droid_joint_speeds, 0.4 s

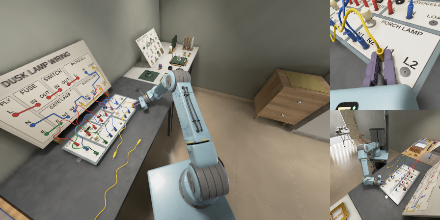R joints 3 65 15 80 46 79 18, 639 235 47, -10 94 -32, 99 11 0, 12. Torso joints 493. Base. Camera 13 164 677, 63 -17 -76, -26 -97 0

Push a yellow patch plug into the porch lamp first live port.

[0.01, -0.01, 0.01, -0.01, -0.01, 0.03, 0.01, 0.63, 0.001, 0.000, 0.000, 0.000]
